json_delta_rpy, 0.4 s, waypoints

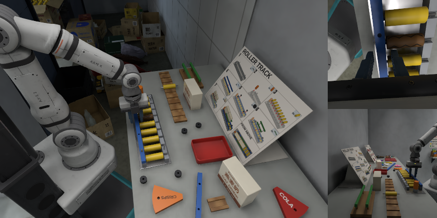R 276 -149 49, 0 0 -100, 73 -68 0, 32. Base. Camera -152 -588 683, 60 41 -69, 56 -83 -1

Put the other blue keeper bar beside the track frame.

{"arm": {"position": {"x": -0.5, "y": 0.3, "z": 0.1}, "rotation": {"roll": 0.0, "pitch": -0.1, "yaw": 0.0}, "grip": 0.00}, "base": {"forward": 0.1, "left": -0.1, "turn_left": 0.0}}
